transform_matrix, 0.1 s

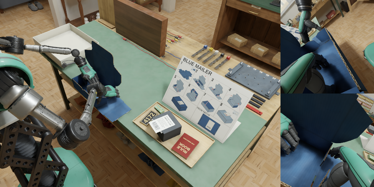R 461 -102 863, -4 26 -97, 100 3 -3, 96, tips 15 -12 123, 20 106 124, 4 107 126, -13 107 122, -28 104 102. L 458 80 837, 1 -1 -100, -8 100 -1, 60, tips 15 -9 124, 21 -85 125, 4 -84 125, -13 -85 121, -28 -87 109. Base. Camera -26 -940 1847, 47 53 -71, 74 -67 0
right matrix: -0.016 0.999 -0.037 0.461 0.966 0.025 0.259 -0.102 0.260 -0.032 -0.965 0.863; gripper: 0.096; thumb: 0.015 -0.012 0.123; index: 0.020 0.106 0.124; middle: 0.004 0.107 0.126; ring: -0.013 0.107 0.122; little: -0.028 0.104 0.102
left matrix: -0.997 -0.075 0.008 0.458 -0.075 0.997 -0.010 0.080 -0.007 -0.010 -1.000 0.837; gripper: 0.060; thumb: 0.015 -0.009 0.124; index: 0.021 -0.085 0.125; middle: 0.004 -0.084 0.125; ring: -0.013 -0.085 0.121; little: -0.028 -0.087 0.109
base: 0.000 0.000 0.000

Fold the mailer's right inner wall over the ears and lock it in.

right matrix: -0.017 0.999 -0.035 0.462 0.976 0.024 0.217 -0.062 0.218 -0.030 -0.976 0.859; thumb: 0.015 -0.013 0.123; index: 0.021 0.106 0.124; middle: 0.004 0.107 0.125; ring: -0.013 0.107 0.121
left matrix: -0.997 -0.072 0.003 0.457 -0.072 0.997 -0.006 0.082 -0.003 -0.007 -1.000 0.829; gripper: 0.057; thumb: 0.012 -0.013 0.125; index: 0.021 -0.084 0.125; middle: 0.004 -0.086 0.126
